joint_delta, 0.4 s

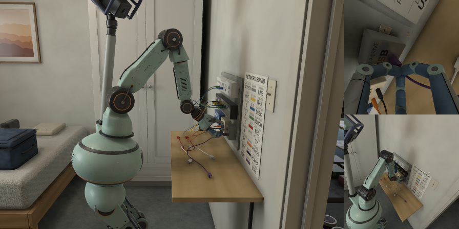R joints -5 29 133 -158 40 0, 514 -14 916, 74 -17 -65, -60 25 -76, 0, tips 0 -9 132, 7 1 133, -7 1 133. Torso joints 285. Base. Camera -144 -1226 1344, 29 93 -23, 96 -30 1

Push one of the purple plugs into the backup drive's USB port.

R500499502500499500529t500487501i513511499m488510499
